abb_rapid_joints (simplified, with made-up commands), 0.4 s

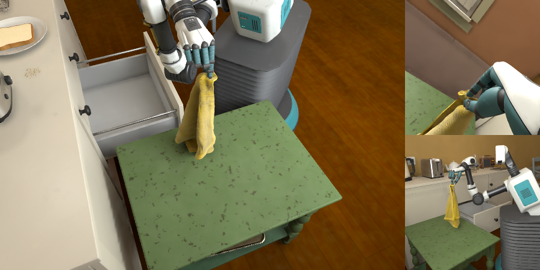R joints 89 -8 107 -140 111 168, 586 46 889, 26 34 -90, 56 71 43, 0, tips 15 35 125, 16 53 126, 7 44 68, -10 41 61, -21 40 55. Torso joints 20. Camera 1096 311 1383, -53 -29 -80, -48 88 0
MoveAbsJ [89.2,-7.9,107.3,-140.2,111.2,168.1], v10, fine, tool0;
g_MoveTo 0.0;
Set_thumb [15.1,34.9,124.9];
Set_index [16.3,53.4,126.0];
Set_middle [6.5,43.7,68.5];
Set_ring [-10.0,41.3,60.8];
Set_little [-21.5,40.3,55.4];
Set_torso [19.5];

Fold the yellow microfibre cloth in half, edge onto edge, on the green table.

g_MoveTo 0.2;
Set_thumb [15.4,42.6,122.8];
Set_index [17.7,44.7,123.0];
Set_middle [6.5,43.7,68.4];
Set_ring [-10.5,41.4,61.1];
Set_little [-21.1,40.2,55.4];
